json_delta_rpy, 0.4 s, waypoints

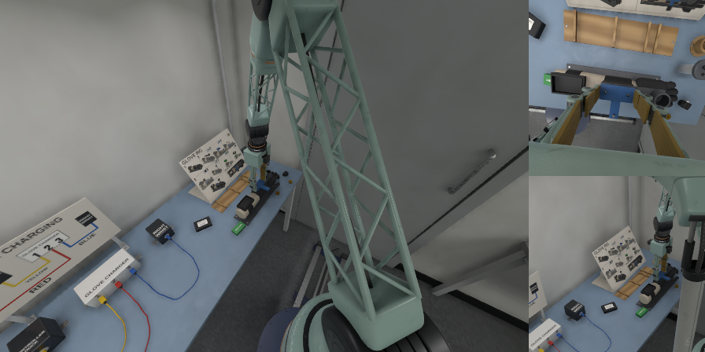R 735 49 147, 0 0 -100, 70 -72 0, 83. Base. Head -14 44. Camera 60 190 857, 70 -18 -69, -25 -97 0

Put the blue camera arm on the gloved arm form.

{"arm": {"position": {"x": 0.3, "y": 0.1, "z": -13.5}, "rotation": {"roll": 0.0, "pitch": -0.2, "yaw": 0.6}, "grip": 0.42}, "base": {"forward": 0.1, "left": -0.1, "turn_left": 0.0}}
